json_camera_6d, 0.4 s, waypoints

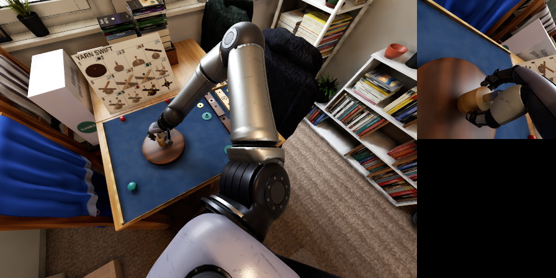R -214 0 674, 0 51 86, -98 -18 11, 44, tips 13 11 104, 20 67 105, 6 68 106, -9 34 56. Base. Head -52 59. Camera 664, 0 -51 -86
{"arm": {"position": [-0.214, 0.000, 0.674], "rotation": [-0.207, 0.843, -0.497, -0.978, -0.176, 0.108], "gripper": 0.044, "thumb": [0.013, 0.011, 0.104], "index": [0.020, 0.067, 0.105], "middle": [0.006, 0.068, 0.106], "ring": [-0.009, 0.034, 0.056]}, "base": [0.000, 0.000, 0.000], "head": [-0.902, 1.033]}

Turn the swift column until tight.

{"arm": {"position": [-0.213, -0.002, 0.676], "rotation": [0.685, 0.625, -0.375, -0.728, 0.589, -0.350], "gripper": 0.044, "thumb": [0.013, 0.011, 0.104], "index": [0.020, 0.067, 0.105], "middle": [0.006, 0.068, 0.106], "ring": [-0.009, 0.034, 0.054]}, "base": [0.000, 0.000, 0.001], "head": [-0.903, 1.019]}
